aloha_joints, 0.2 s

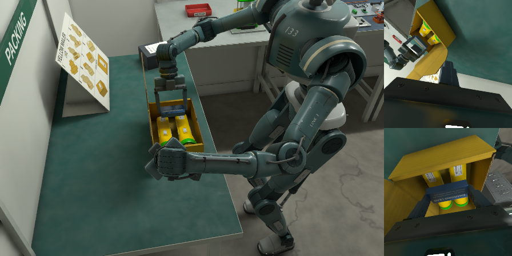R joints 60 27 -63 89 77 -80 -36, 495 -37 900, 1 43 -90, -100 2 0, 89. L joints 59 42 -32 59 99 -96 -39, 572 291 998, 8 -74 -67, 77 47 -43, 0. Torso joints 402. Base. Camera 607 987 1737, -13 -73 -67, -98 19 -1
[1.027, 0.729, -0.554, 1.031, 1.721, -1.675, -0.685, 0.00, 1.043, 0.468, -1.097, 1.552, 1.351, -1.396, -0.622, 0.81, 0.402, 0.000, 0.000, 0.000]

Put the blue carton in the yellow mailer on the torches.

[1.025, 0.729, -0.553, 1.030, 1.722, -1.675, -0.687, 0.00, 1.010, 0.451, -1.139, 1.502, 1.329, -1.331, -0.664, 0.94, 0.403, 0.000, 0.000, 0.000]
